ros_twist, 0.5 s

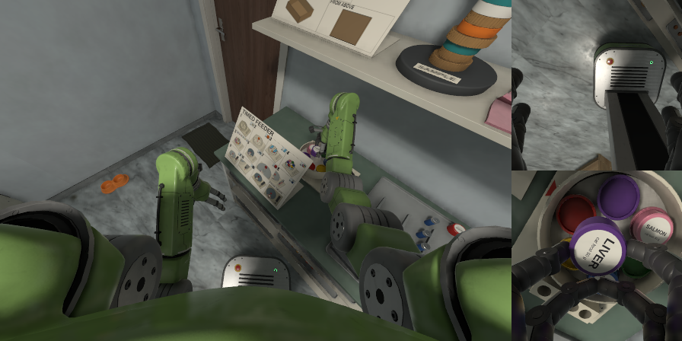R 631 -279 145, -1 0 -100, 100 -8 -1, 43, tips 18 -28 146, 18 31 147, -18 6 141, -18 -5 141. L 325 212 180, 0 0 -100, 0 -100 0, 126, tips 18 74 147, 18 -74 147, -18 -74 147, -18 74 147. Base. Camera 102 3 785, 53 3 -85, 6 -100 0

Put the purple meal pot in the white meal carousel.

right_twist: {linear: {x: 0.053, y: 0.057, z: -0.054}, angular: {x: -0.01, y: 0.00, z: -0.28}}
right_gripper: {position: 0.028}
right_thumb: {thumb_x: 0.000, thumb_y: 0.000, thumb_z: 0.000}
right_index: {index_x: 0.000, index_y: 0.000, index_z: 0.000}
right_middle: {middle_x: 0.000, middle_y: 0.000, middle_z: 0.000}
right_ring: {ring_x: 0.000, ring_y: 0.000, ring_z: 0.000}
left_twist: {linear: {x: 0.000, y: 0.001, z: 0.000}, angular: {x: 0.00, y: 0.00, z: 0.00}}
left_gripper: {position: 0.126}
left_thumb: {thumb_x: 0.000, thumb_y: 0.000, thumb_z: 0.000}
left_index: {index_x: 0.000, index_y: 0.000, index_z: 0.000}
left_middle: {middle_x: 0.000, middle_y: 0.000, middle_z: 0.000}
left_ring: {ring_x: 0.000, ring_y: 0.000, ring_z: 0.000}
cmd_vel: {linear: {x: 0.000, y: 0.000}, angular: {z: 0.000}}
